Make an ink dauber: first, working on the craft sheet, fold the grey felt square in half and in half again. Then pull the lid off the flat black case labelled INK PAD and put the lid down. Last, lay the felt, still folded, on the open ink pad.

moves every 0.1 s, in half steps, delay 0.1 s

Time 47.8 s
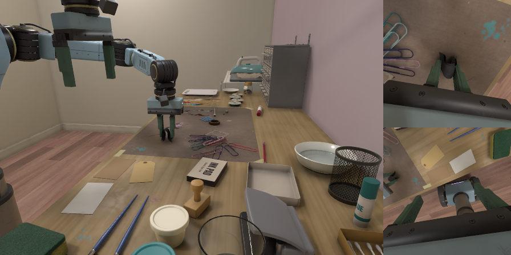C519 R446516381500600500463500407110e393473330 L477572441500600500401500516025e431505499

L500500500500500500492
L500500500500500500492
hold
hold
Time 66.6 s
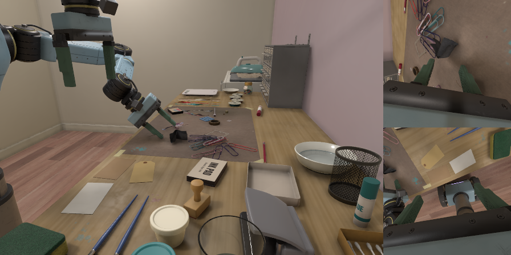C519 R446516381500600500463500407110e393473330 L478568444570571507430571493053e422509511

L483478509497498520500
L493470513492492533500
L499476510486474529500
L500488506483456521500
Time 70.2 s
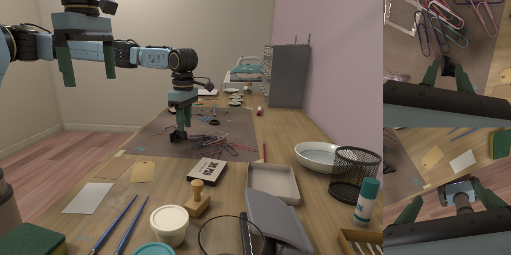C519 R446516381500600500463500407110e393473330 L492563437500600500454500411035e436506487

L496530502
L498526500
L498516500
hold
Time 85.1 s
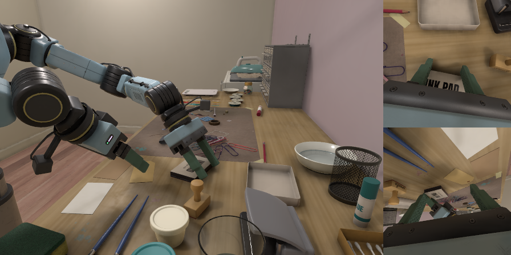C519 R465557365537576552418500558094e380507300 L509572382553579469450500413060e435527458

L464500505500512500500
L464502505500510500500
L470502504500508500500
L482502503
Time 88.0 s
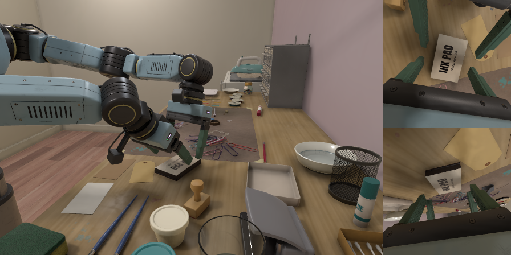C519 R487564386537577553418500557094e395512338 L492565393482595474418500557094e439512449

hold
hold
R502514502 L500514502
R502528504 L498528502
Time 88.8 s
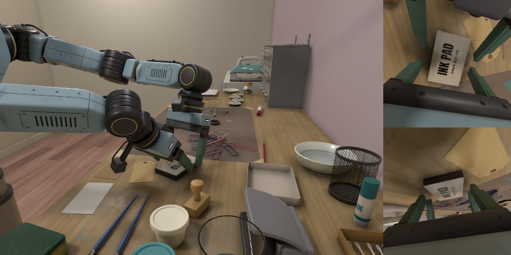C519 R488571387537577552419500558094e395515343 L491571394482595474418500557094e438515449

L500500500
hold
R500502500
R500504500
R500508500
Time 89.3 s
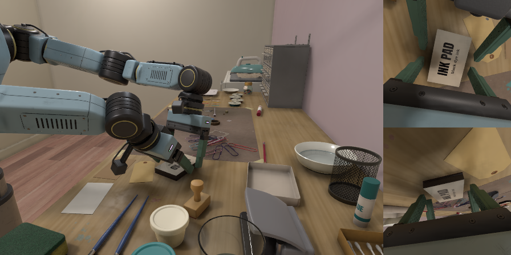C519 R488571387537577552419500558094e395515343 L492572394483595474418500557094e438515449

R500510500
R500510500
R500510500
R500510500
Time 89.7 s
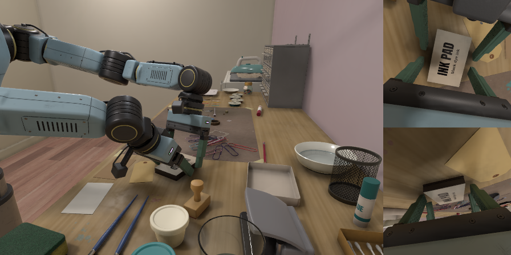C519 R488573387537577552419500558094e395516345 L492572394483595474418500557094e438515449

R500510500
R500500500
hold
hold
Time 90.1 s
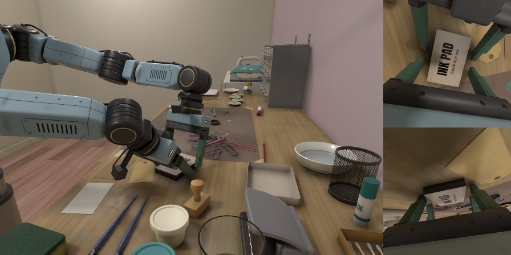C519 R488574387538577552419501558094e395516345 L491572394483595474418501557094e438515449

hold
hold
hold
R500494500
R500490500
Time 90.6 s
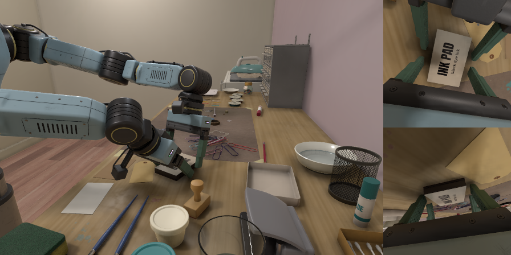C519 R488574387538577552419500558094e395516345 L491572394483595474418500557094e438515449

R500492500
hold
hold
hold
L500504500
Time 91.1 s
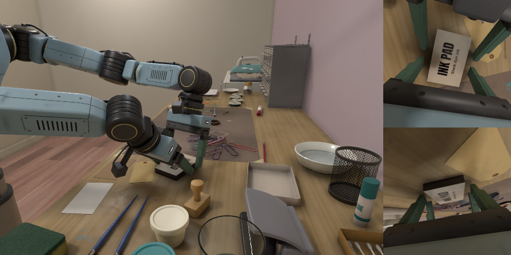C519 R488572387537577552419500558094e395516344 L492572394483595474418500557094e438515449

L500508500
L500510500
L500510500
L500510500
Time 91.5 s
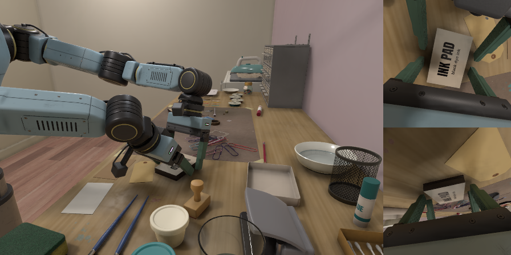C519 R488572387537577552419500558094e395516344 L492573394483595474418500557094e438516448

L500510500
L500500500
hold
hold
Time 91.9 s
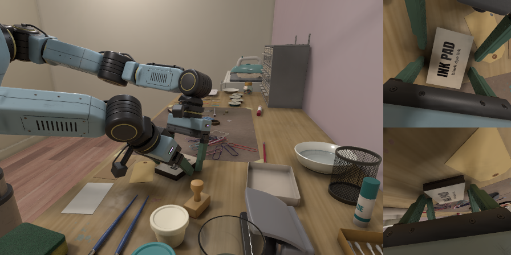C519 R488573387537577552419500558094e395516344 L492574394482595474418500557094e438516448

hold
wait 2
R500500500500500500460 L500500498500500500493
R500500500500500500460
R500500500500500500460 L500500500500500500493
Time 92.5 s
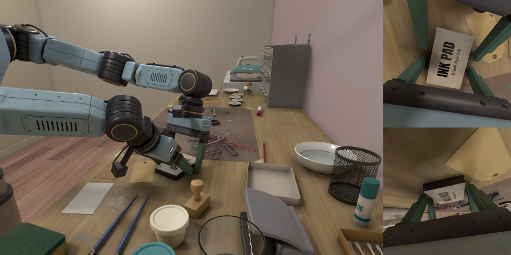C519 R488572387537577552419500558081e395516344 L492574394482595474418500557087e438516448

R500500500500500500460 L500500500
R500500500500500500490 L500500500500500500493
R500500500500500500490
R500500500500500500490 L500500500500500500493
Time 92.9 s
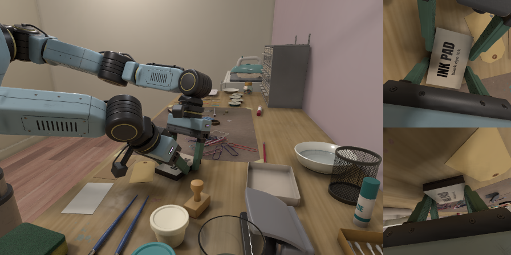C519 R488572387537577552419500558069e395516344 L492574394482595474418500557075e438516448

hold
L500500500500500500493
hold
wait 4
R500494500 L500502500
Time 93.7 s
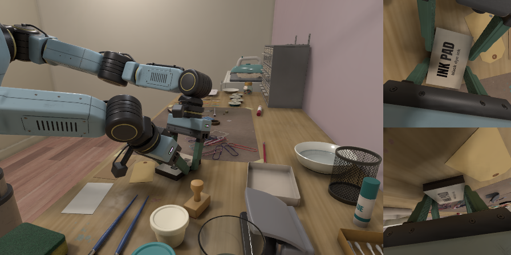C519 R488572387537577552419500558069e395516344 L491574394482595474418500557070e438516448

R500486500
R500478500
R500478500
R500474500
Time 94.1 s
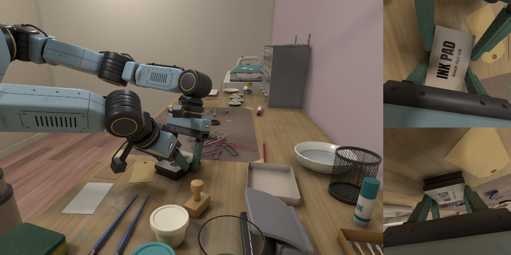C519 R488570387537577552419500558069e395514343 L491574394482595474418500557070e438516448

R500472500
R500480500
hold
hold
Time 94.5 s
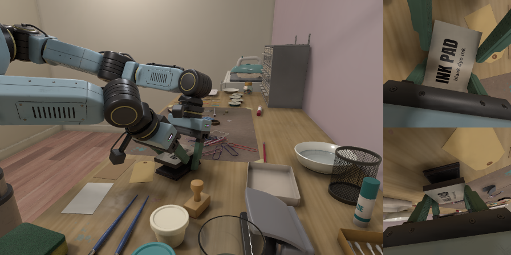C519 R488565387537577552419500558069e396512340 L491574394482595474418500557070e438516448

R493498490
R484498479
R480500469
R476500466 L502504506500500500504
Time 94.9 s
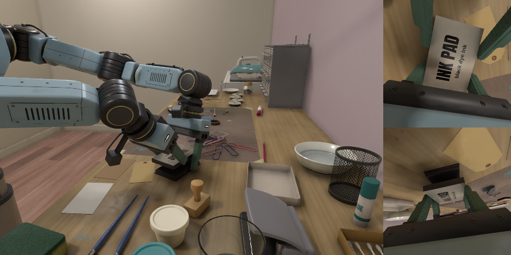C519 R486565385538576552419501559069e395512335 L491574393482595474418500557071e438516448

R478500467 L502504504
R478502471 L502502502
R478502477500496500500 L506496500500496500500
R475502484500492500500 L510492497500492500500
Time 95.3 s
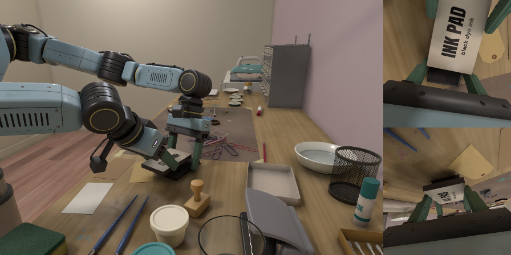C519 R481565378537577552418500558069e392513323 L492574394482595474418500557070e438516448

R471502488500488500500 L514490493500484500500
R469502492500484500500 L516494493500474500500
R472504496500482500500 L520498495500468498500
R474506498500484500500 L520500495500466500500
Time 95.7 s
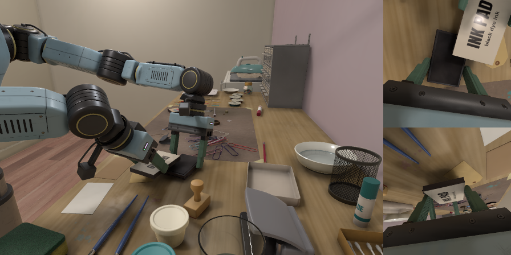C519 R474565376532577556413501549069e389514317 L495573393486595472410500544070e438515446

R478510498500488500500 L520500495500464500500
R486514499 L520498493500466500500
R494516500500498502500 L520500495500468500500
R496518500 L516502495500472500500
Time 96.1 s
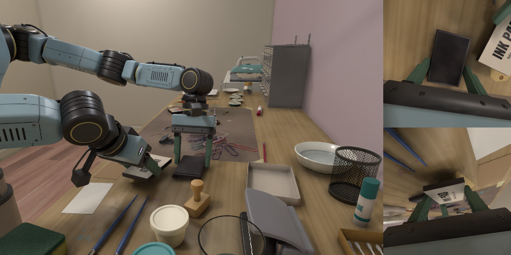C519 R470568376528577558410500543069e387516314 L499573391494595469402500519070e438515446

R498518500 L510506497500482500500
R500518500 L506508500500490498500
R500516500 L502506498
R500512500 L500502500500500500500
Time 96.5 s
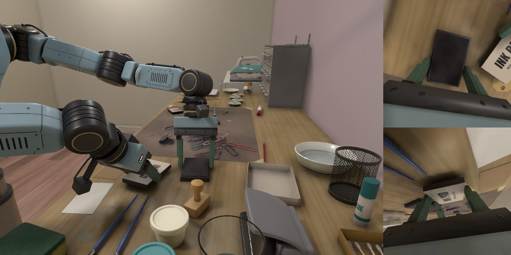C519 R470572376527577558410500543069e387518315 L501574391499595469400501506070e438516446

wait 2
R500500500
hold
R500500500500500500513 L500500500500500500513
hold
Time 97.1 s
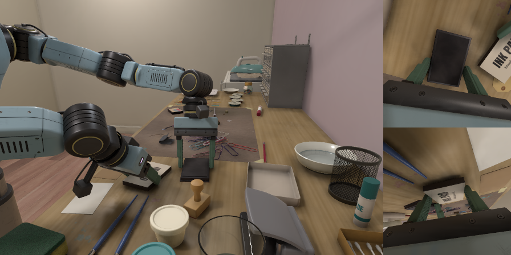C519 R470573376527577558410500543069e387518316 L501574391499595469400501506070e438516446

hold
hold
R500496498 L500498502
R497478492 L496482506
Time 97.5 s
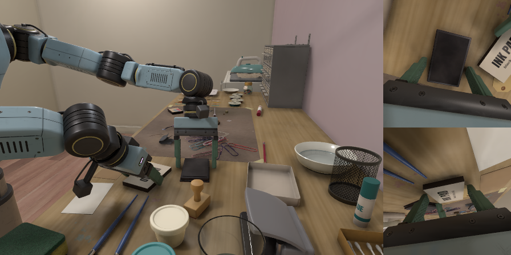C519 R470573376527577558410500543082e387518316 L501574391499595469400501506083e438516446

R493456484 L493462515
R488444479 L491452521
R484442475 L488450525
R470440468 L479458540506504498500e505488568
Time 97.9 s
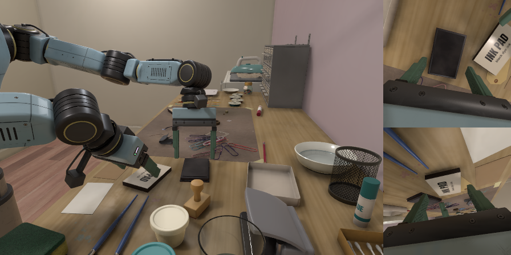C519 R468565373527577558410500543082e386514311 L500567393499595469400501506083e439515453

R453438461 L468468556512506493500e500496582
R439436454 L457480571515508491500e492502591
R432438451 L451490580519510491500
R430440449500498500500 L448494584521510488500
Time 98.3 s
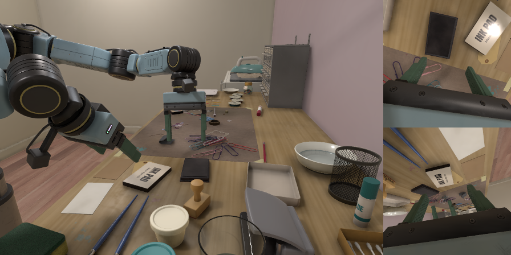C519 R459551365528577558410500543082e378507297 L493560405502597476401505510083e439514471

R434444452 L448496582519510489500
R447456464 L450498582519510491500
R464470476 L451500578519510491500
R483486489 L456508561514506493500
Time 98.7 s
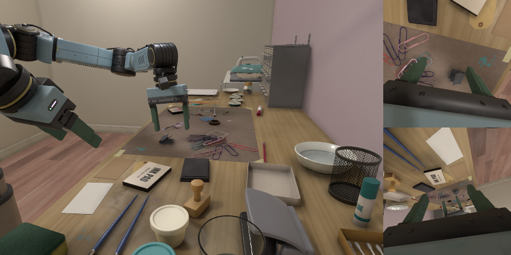C519 R445539355528577558410501543082e366501285 L482559424510599490402512519083e434514490

R496496496 L461514547508504497500
L468518532
L473518522
L485512513
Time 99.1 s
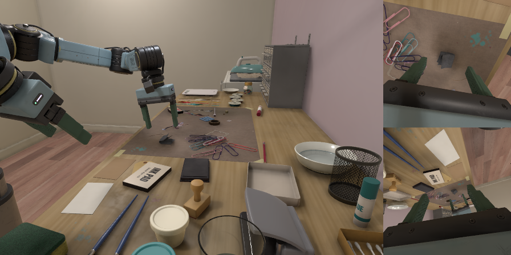C519 R442537353527577558409500542082e364501283 L474561435514599497404514523083e428513501

hold
hold
L500500498
L500502500500500500460
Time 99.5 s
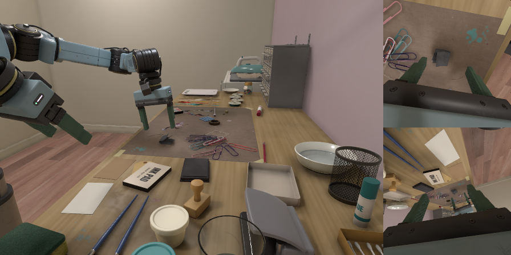C519 R443537353527577558409500542082e364501283 L472563437513599497404514523083e427514503

L502512500500502500460
L504522500500502500460
L508528497500502500466
L512530497
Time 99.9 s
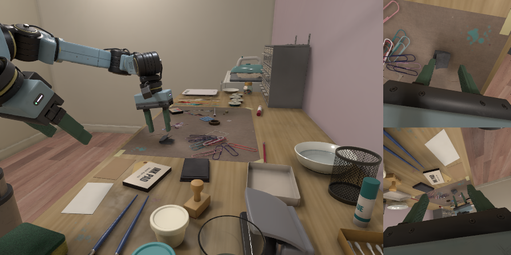C519 R443537353527577558409500542082e364501283 L472566437513599497404514524042e426515503

L514530497
L510528497
L506516498
L502504500
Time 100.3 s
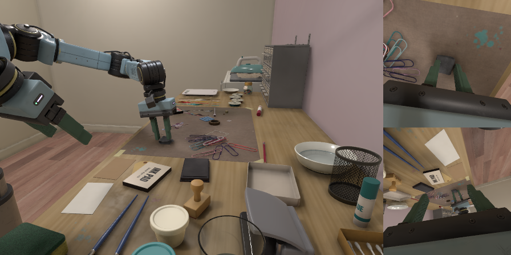C519 R443537353527577558409500542082e364501283 L475572436513599497404514524030e427517501

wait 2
L500500500
L498504500
L496506500
L496508500
